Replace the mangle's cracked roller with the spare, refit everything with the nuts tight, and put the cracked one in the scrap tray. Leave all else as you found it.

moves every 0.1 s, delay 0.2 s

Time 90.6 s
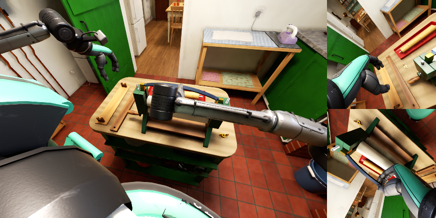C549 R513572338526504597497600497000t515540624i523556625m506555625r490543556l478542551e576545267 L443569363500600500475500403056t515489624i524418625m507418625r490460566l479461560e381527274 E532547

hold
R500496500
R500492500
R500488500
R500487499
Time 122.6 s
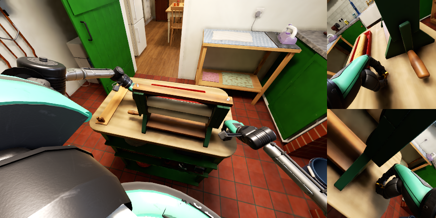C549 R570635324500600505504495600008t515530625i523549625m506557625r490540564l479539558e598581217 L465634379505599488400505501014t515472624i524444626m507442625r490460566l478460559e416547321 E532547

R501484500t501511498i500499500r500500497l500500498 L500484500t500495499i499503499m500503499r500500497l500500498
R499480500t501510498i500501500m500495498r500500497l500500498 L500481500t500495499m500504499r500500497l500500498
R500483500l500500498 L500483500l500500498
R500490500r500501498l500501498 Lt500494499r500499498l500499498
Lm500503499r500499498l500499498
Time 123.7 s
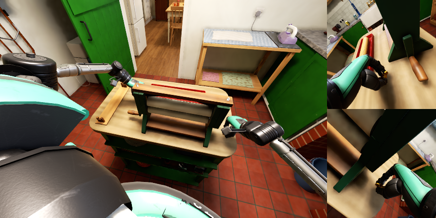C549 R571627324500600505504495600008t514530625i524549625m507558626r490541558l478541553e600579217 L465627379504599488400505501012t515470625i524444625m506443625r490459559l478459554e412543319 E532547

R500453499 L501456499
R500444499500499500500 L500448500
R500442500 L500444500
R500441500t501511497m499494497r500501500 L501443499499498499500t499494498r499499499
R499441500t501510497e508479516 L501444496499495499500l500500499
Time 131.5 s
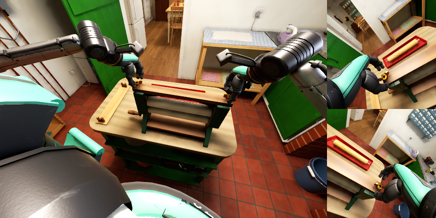C549 R556573331499600503524497597046t515516624i524577625m507577625r490540566l479540559e599562244 L471572352506600503475504403046t515484624i524423625m507423626r490460566l479461560e385530288 E532547

R493500511 L493500511
R491499514 L490499513
R494500517 L494499516
R499500518 L499500519
R507500518 L508500518
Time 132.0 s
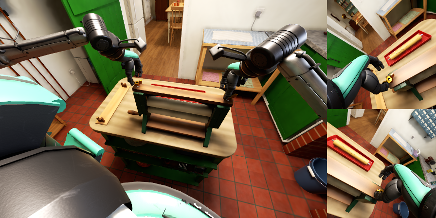C549 R553573336500600500524500597048t514515624i524577625m507577625r490541566l479540559e595560249 L469572357500600500475500403048t516486624i524423625m507423626r490460566l479461560e387530293 E532547

R514500515t501504500 L514500515t499495500
R519500508t501505500 L519500507
R521501500t500506500e510497492 L520500500t501494500
R519501491t498505499 L519500491t502495500
R515500485t497504499 L515500485t503496500
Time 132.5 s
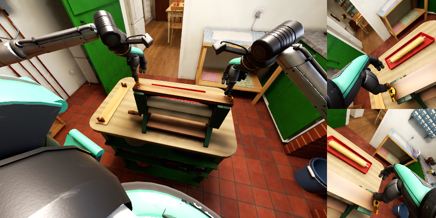C549 R557573342500600500524500597049t517514625i524577625m507577625r490541566l479540559e594558251 L473572363500600500475500403048t513486624i524423625m507423626r490460566l479461560e391530299 E532547

R509501481t495502499 L509500480t504498500
R502501479t494499500 L502500478t504501500
R493501480t495496500 L493501480t504504501
R486500484t497494501 L486501484t503505501
R481500491t499494501 L481500492t501507501
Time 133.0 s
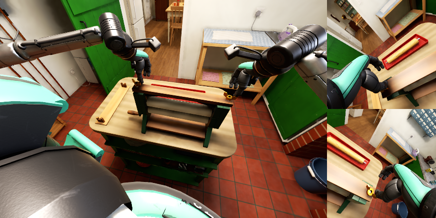C549 R562573335500600500524500597040t514522624i524577625m507577625r490541566l479540559e598559245 L478572356500600500474500403040t515478624i524423625m507423626r490460566l479461560e392530300 E532547

R479500499t501494501 L479500499
R481500507t502495500 L481500508t498506500
R485499514t504496500 L485500513t496505500
R491499518t505498500 L492500518t495503499
R498499520t506501500 L498500520t495500499
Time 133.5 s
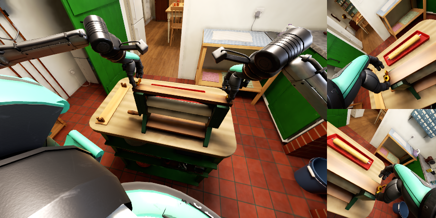C549 R554573334500600500524500597048t510514624i524577625m507577625r490541566l479540559e597560247 L470572355500600500475500403047t519485625i524423625m507423626r490460566l479461560e387530293 E532547

R506500518t505503500 L506500519t495497499
R513500515t504505500 L513500516t496495500
R518500509t502506500 L518500509t498493500
R521500502t501508500 L521500502t500492500
R520501494t499508500 L520500493t502492500
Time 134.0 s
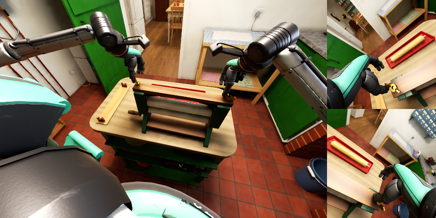C549 R555573341500600500524500597052t517510624i524577625m507577625r490541566l479540559e594558251 L471572363500600500474500403052t513490624i524423625m507423626r490460566l479461560e390530297 E532547

R516501488t497507500 L517500487t504493500
R511501482t495505500 L510500481t506495500
R505501479t493502500 L504500479
R497501480t491498500e508502489 L496500479t507502501
R490502482t492494500 L489500482t505505501
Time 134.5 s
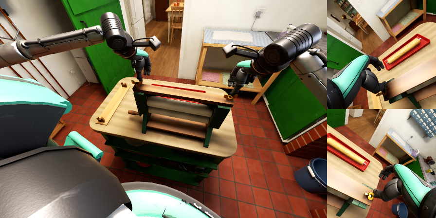C549 R563573337500600501524499597039t520524624i524577625m507577625r490541566l479540559e598559246 L478572358500600500474500403040t512478623i524423625m507423626r490460566l479461560e393530301 E532547

R482500488t496492500 L483500489t503507501
R479500496t499492500 L479500496t500507500e489501481
R479499505t501493500 L480500506t498507500e491503485
R483500512t503495500 L483501513t496506500
R490500517t505497500 L490501518t495504500
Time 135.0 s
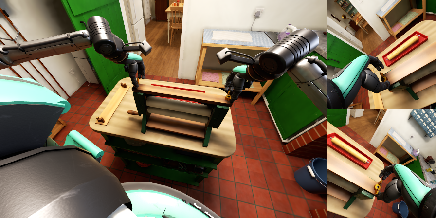C549 R556574333500600500524500597045t510518624i524577625m507577625r490540566l479540559e598560245 L471572354500600500475500403044t520482624i524423625m507423626r490460566l479461560e388530294 E532547

R496500520t506499501 L497501519t494501500
R504499519t506502501 L505500519
R511500516500500500500t505504501 L511500517t495496500
R517500510t504507500 L517500511t497494500
R520501504t502508500 L520500503t499492500
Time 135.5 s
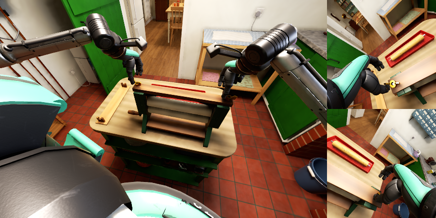C549 R554573341500600500524500597053t515509625i524577625m507577625r490541566l479540559e594559251 L470573362500600500475500403052t514490624i524423625m507423626r490460566l479461560e389530295 E532547

R521500496t499509499 L520499495t502492500
R518501489t497508499 L518499488t504493500
R513501483t495506499 L512499483t506494500
R507501480t494503500 L506500480t507496500
R499501480t492499500 L498501479t508499500
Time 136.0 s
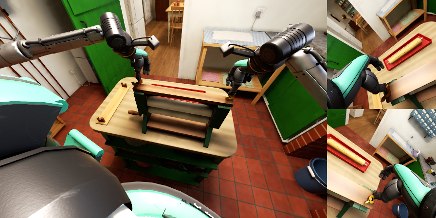C549 R562573340500600500524500597043t521519624i524577625m507577625r490541566l479540559e597558248 L478572361500600500474500403044t509482624i524423625m507423626r490460566l479461560e393530302 E532547

R492501481t492494501 L491501481t507503501
R484501486t494492501 L484500487t504506501
R480500493t498491501 L480500494t501507501
R479500503t501492500 L479500503t499507500
R481499510t503494500 L482501511t497507500
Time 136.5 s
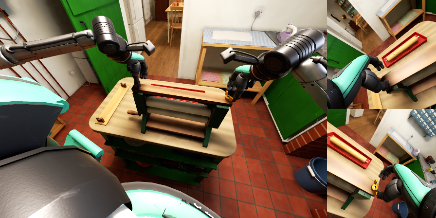C549 R558574332500600500524500597042t511520624i524577625m507577625r490541566l479540559e598561244 L474572354500600500475500403041t520479624i524423625m507423626r490460566l479461560e389530296 E532547

R488499516t504496500 L488500517t495506500
R495500519t505499500e493492512 L495500520t494503500
R503500520t506501500 L503500520t494499500
R510500518t506504500 L510500517t495496500
R516500512t505506500 L516500512t496494500
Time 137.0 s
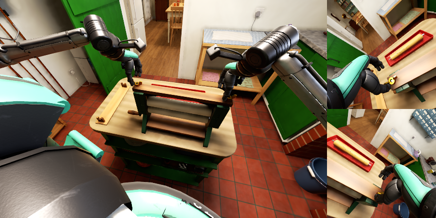C549 R553574337500600500524500597052t511511624i524577625m507577625r490541566l479540559e594559250 L468573359500600500475500403052t518489625i524423625m507423626r490460566l479461560e387530293 E532547

R519500506t502508500 L519500506t498493500
R514500502t500509500 L514500502t501492500
R507500501t497508500 Lt503492500
Rt496506500 Lt505494500
Rt495504500 Lt505496500
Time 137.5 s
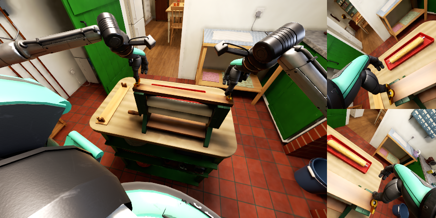C549 R559574342500600500524500597046t520516624i524577625m507577625r490541566l479540559e595558250 L475573364500600500474500403047t510485624i524423625m507423626r490460566l479461560e392530300 E532547

Rt495502500 Lt506498500
R503500498t495501500 L503500499
R509501494t496499500 L509500494t505500500
R513501489t496499500 L513499489
R512501484t496498500 L511499483t504501500
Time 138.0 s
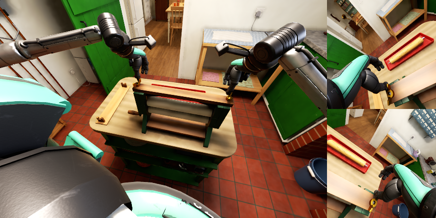C549 R559574342500600500524500597042t516520624i524577625m507577625r490541566l479540559e595558250 L475573363500600500474500403043t514481624i524423625m507423626r490460566l479461560e392530301 E532547

R506501480t496497500 L506500480t504502500
R498500479t497495500 L498500479t503504500
R490500482t498494500 L490500482t502505500
R483499488 L482500488t500506500
R480499495t501495500 L479500495
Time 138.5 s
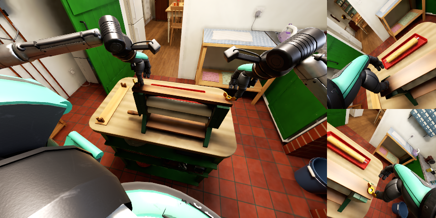C549 R562574334500600500524500597042t512520624i524577625m507577625r490540566l479540559e599560244 L477573355500600500474500403042t518480624i524423625m507423626r490460566l479461560e391530300 E532547

R480500503t502496500 L480500504t497505501e490502484
R482500509t503496500 L483500510t496504501
R488500515t505498500 L488500516t495503501
R494499519 L494501519t494500500
R502499520t506502500 L502500520
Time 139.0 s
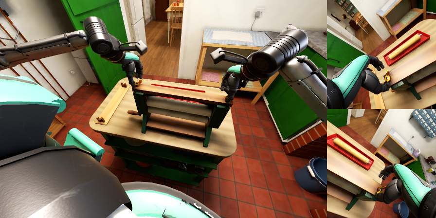C549 R554574334500600500524500597049t510514624i524577625m507577625r490541566l479540559e596560247 L470573355500600500475500403048t519486625i524423625m507423626r490460566l479461560e387530292 E532547

R508500518t505504500 L510500518t495496499
R515500513t504506500 L516500512t497494499
R519500507t501507500 L519500506t499493499
R521500498t499508500 L520499498t502492500
R519500491t497508500 L518499491t504493500
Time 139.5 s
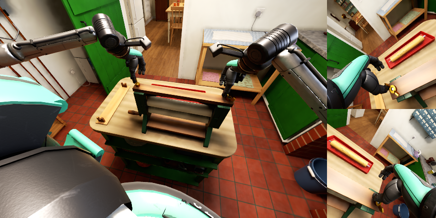C549 R557574342500600500524500597051t519511624i524577625m507577625r490541566l479540559e594558251 L473573363500600500475500403050t511488624i524423625m507423626r490460566l479461560e391530298 E532547

R514501485t496506500 L514499484t506494500
R509501481t494504500 L508500480t506497500
R501501479t493501500e510502487 L501500479t507500501
R494501480t492496500 L493500480t506503501
R486501485t494494500 L485500485t504506501
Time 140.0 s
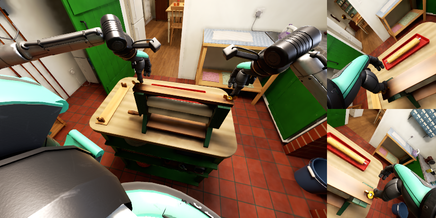C549 R563574337500600500524500597039t519524624i524577625m507577625r490540566l479540559e598560245 L478573358500600500474500403039t513477623i524423625m507423626r490460566l479461560e393530301 E532547

R481500492t498492500 L481500492t501507501
R480499501t500492500 L480500502t499507501
R483499507t502493500 L483500509t497506500
R489500507t504495501 L488500513t496505500
Rt505497501 L493500514t494503500
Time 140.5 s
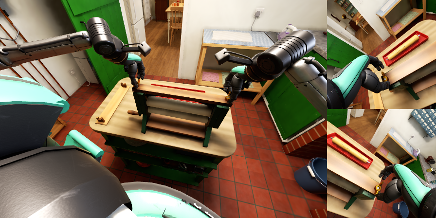C549 R557574333500600500524500597044t510518624i524577625m507577625r490540566l479540559e598560245 L472573354500600500475500403044t520481625i524423625m507423626r490460566l479461560e387530294 E532547

Rt506500501 L497500514
Rt506502500 L501500514t494498499
Rt506503500 L504500512t495495499
Rt505504500 L506500511t495491499
Rt504504500 L506499509t496486499
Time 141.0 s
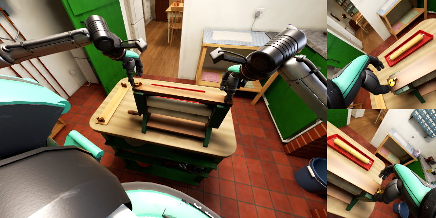C549 R554574334500600500524500597050t513512625i524577625m507577625r490540566l479540559e596560248 L469573360500600500475500403055t517493625i524423625m507423626r490460566l479461560e388530294 E532547

Rt502504500 L505499508t497482499
Rt500503500 Lt499479499
Rt500504500 Lt501480499
Lt504479499
Rt500505500 Lt505478499
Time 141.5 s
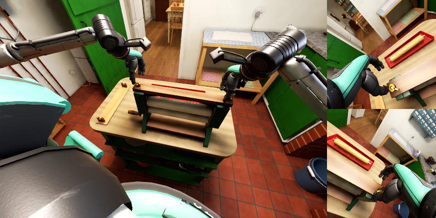C549 R554574334500600500524500597048t517514625i524577625m507577625r490540566l479540559e596560248 L471573362500600500474500403056t510494624i524423625m507423626r490460566l479461560e390530298 E532547

Rt499504500 Lt506478498
Rt499504499 Lt506477498
Lt507477498
Rt500502499 Lt507476497
Rt500502500 Lt507476497
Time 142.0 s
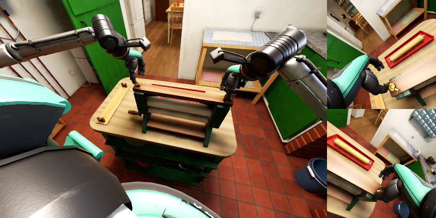C549 R554574334500600500524500597046t515517625i524577625m507577625r490541566l479540559e596560248 L471573362500600500474500403051t511489624i524423625m507423626r490460566l479461560e390530298 E532547

R500500506 L500499503t508476496
R498500510 L496498501t508476496
R499500514 L495492500t508477496
R501501515 L496483500
R504501514t501504500 L498478500
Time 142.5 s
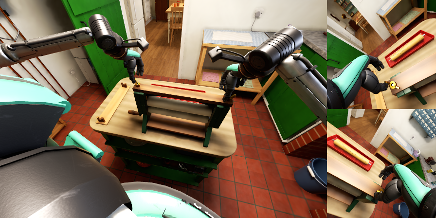C549 R553574336500600500524500597047t514515624i524577625m507577625r490540566l479540559e596560249 L469573361500600500474500403042t514480624i524423625m507423626r490460566l479461560e389530296 E532547

R506500511 L501478500t506489497
R507500508t501507500 L501486499t498511502
R507500506 Lt496518503
Rt499512499 Lt495517503
Rt498514499 Lt497510501
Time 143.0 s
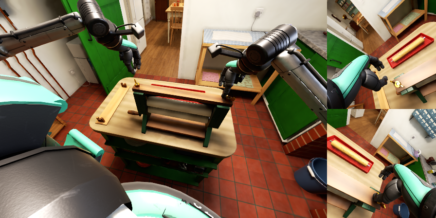C549 R555574341500600500524500597053t517510625i524577625m507577625r490540566l479540559e593559251 L468565361500600500475500403032t519470622i524423625m507423626r490460566l479461560e388529295 E532547

Rt497515498 L501500502
Rt497517498
Rt497518498
Rt497519498
Rt496519497
